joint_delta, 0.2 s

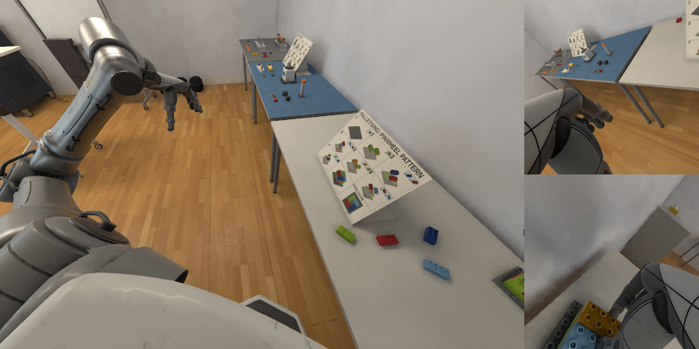R joints 35 60 -40 60 48 -103 139, 524 -718 48, 0 -2 -100, -75 -66 1, 13, tips 15 31 133, 16 72 135, 7 48 68, -11 47 60. L joints 13 70 19 133 71 -99 38, 493 460 366, 0 0 -100, -100 0 0, 104, tips 9 10 133, 25 -112 135, 7 -113 135, -11 -113 131. Torso joints 729. Base. Camera 124 35 666, 61 27 -75, 40 -91 0

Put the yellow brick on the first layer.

R507484489465496520489487t504536485i507464484m500500500r500499500 L507502492499500500504500 T499 B500500500
